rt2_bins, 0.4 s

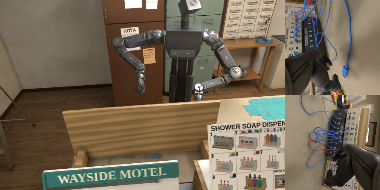R 473 -302 184, 56 -47 -68, 64 77 0, 16, tips 14 19 91, 14 59 91, 5 36 62, -8 34 56, -18 33 50. L 473 163 43, 48 55 -68, -75 66 0, 16, tips 14 -19 91, 14 -60 91, 5 -36 62, -8 -34 55, -18 -33 50. Base. Camera 1737 30 1019, -82 -19 -54, -20 98 -4

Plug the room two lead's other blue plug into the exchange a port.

0 128 128 128 128 128 128 205 128 128 128 128 128 128 128 128 128 128 128 128 128 128 128 130 130 124 128 128 132 204 128 128 128 128 128 128 128 128 128 128 128 128 128 128 128 128 128 128
